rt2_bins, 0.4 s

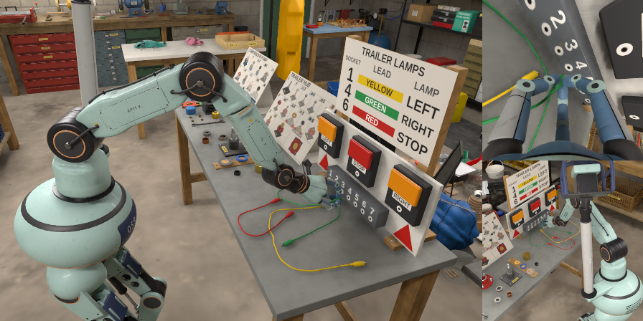R 721 83 880, 80 30 -53, 55 -72 42, 8, tips 0 -14 147, 7 4 144, -12 7 147. Base. Camera 430 -835 1545, -2 87 -50, 100 2 1

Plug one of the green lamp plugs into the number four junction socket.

0 138 134 127 123 141 123 255 128 128 128 128 128 128 128 128 128 128 128 128
